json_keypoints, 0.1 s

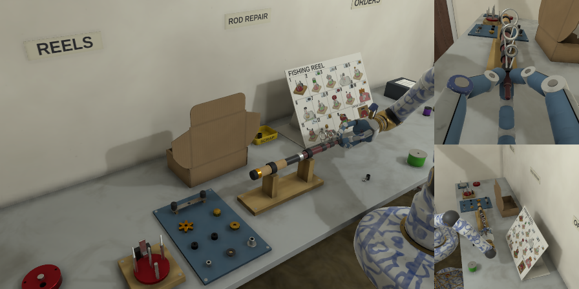R 404 -163 109, 27 96 -8, 88 -28 -39, 4, tips 0 -10 147, 9 7 146, -8 4 146. Base. Camera -7 865 703, 60 -62 -51, -73 -69 -1
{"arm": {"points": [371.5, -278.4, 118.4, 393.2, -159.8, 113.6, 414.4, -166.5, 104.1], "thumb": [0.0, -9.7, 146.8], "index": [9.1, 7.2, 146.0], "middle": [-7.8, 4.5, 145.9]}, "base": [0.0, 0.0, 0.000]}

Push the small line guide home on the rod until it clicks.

{"arm": {"points": [378.3, -260.1, 118.0, 400.4, -141.9, 111.7, 417.9, -147.3, 103.8], "thumb": [0.0, -3.7, 144.4], "index": [2.2, 0.3, 143.6], "middle": [-2.3, 1.2, 143.1]}, "base": [0.0, 0.1, 0.000]}
